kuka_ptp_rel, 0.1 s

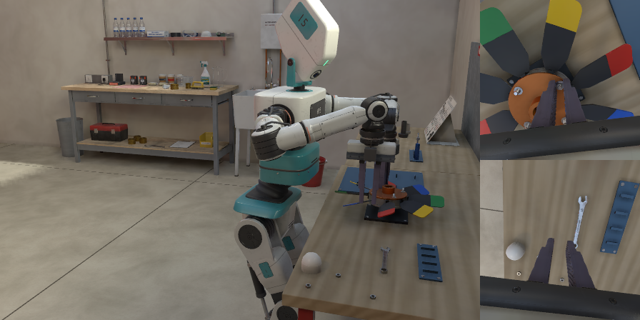R joints 90 74 -73 104 -85 107 -65, 409 -400 187, 0 0 -100, 99 11 0, 22. L joints 90 22 -89 106 -90 91 -111, 393 43 96, 0 0 -100, 27 96 0, 13. Torso joints 352. Base. Camera 615 -1723 651, -40 88 -26, 91 42 -1

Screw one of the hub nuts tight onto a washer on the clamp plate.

L: PTP_REL {A1 -0.11, A2 -0.07, A3 0.10, A4 -0.36, A5 0.30, A6 0.03, A7 -0.75}
L: GRIP(0.0)
